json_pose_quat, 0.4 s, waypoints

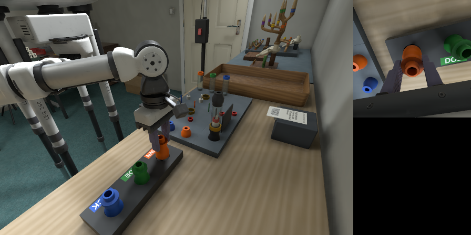R 699 -65 83, 0 0 -100, 3 -100 0, 35. Camera 947 -325 387, -50 68 -54, 82 57 -4
{"arm": {"position": [0.699, -0.065, 0.083], "rotation": [0.001, -1.000, -0.016, -0.001], "gripper": 0.035}}

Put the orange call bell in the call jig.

{"arm": {"position": [0.699, -0.065, 0.076], "gripper": 0.026}}
